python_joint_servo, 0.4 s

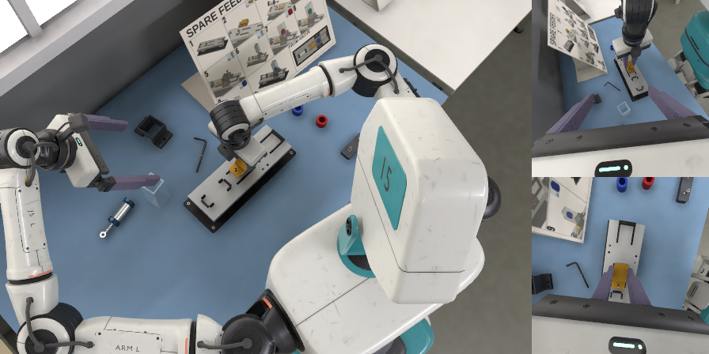R joints 96 3 -94 87 -87 96 158, 426 13 91, 4 -17 -98, -97 -25 0, 31. L joints 92 59 -66 83 -56 95 -55, 480 235 276, 0 -65 -76, -100 0 0, 128. Torso joints 303. Base. Camera 0 277 1197, 30 -24 -92, -53 -85 4
right.servo_j([1.675, 0.057, -1.634, 1.513, -1.527, 1.682, 2.764])
right.gripper.move(0.031)
left.servo_j([1.610, 1.024, -1.151, 1.457, -0.972, 1.663, -0.964])
left.gripper.move(0.128)
torso.move(0.303)
base.move(0.000, 0.000, 0.000)

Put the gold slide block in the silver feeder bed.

right.servo_j([1.653, 0.060, -1.652, 1.517, -1.546, 1.663, 2.776])
right.gripper.move(0.000)
left.servo_j([1.609, 1.025, -1.151, 1.458, -0.972, 1.663, -0.965])
